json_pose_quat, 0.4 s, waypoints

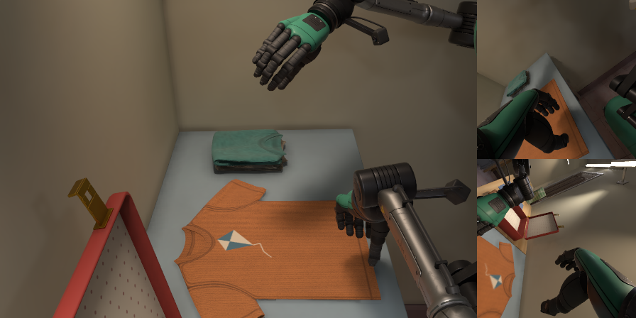R 449 -276 282, 61 17 -77, 28 87 41, 78, tips 15 0 125, 21 93 126, 4 94 125, -12 94 122, -28 95 107. L 310 -83 68, -1 -1 -100, 6 100 -1, 50, tips 15 -14 124, 21 -79 125, 4 -80 125, -12 -80 121, -28 -81 109. Base. Camera 498 539 630, 3 -85 -53, -100 0 -5
{"right": {"position": [0.449, -0.276, 0.282], "rotation": [0.299, 0.204, 0.919, 0.157], "gripper": 0.078, "thumb": [0.015, 0.000, 0.125], "index": [0.021, 0.093, 0.126], "middle": [0.004, 0.094, 0.125], "ring": [-0.012, 0.094, 0.122], "little": [-0.028, 0.095, 0.107]}, "left": {"position": [0.310, -0.083, 0.068], "rotation": [0.003, -0.028, -1.000, 0.003], "gripper": 0.050, "thumb": [0.015, -0.014, 0.124], "index": [0.021, -0.079, 0.125], "middle": [0.004, -0.080, 0.125], "ring": [-0.012, -0.080, 0.121], "little": [-0.028, -0.081, 0.109]}, "base": [0.000, 0.000, 0.000]}

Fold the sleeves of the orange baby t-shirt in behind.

{"right": {"position": [0.481, -0.312, 0.234], "rotation": [0.246, 0.268, 0.913, 0.183], "middle": [0.004, 0.093, 0.125]}, "left": {"middle": [0.005, -0.079, 0.125], "ring": [-0.012, -0.081, 0.121]}}
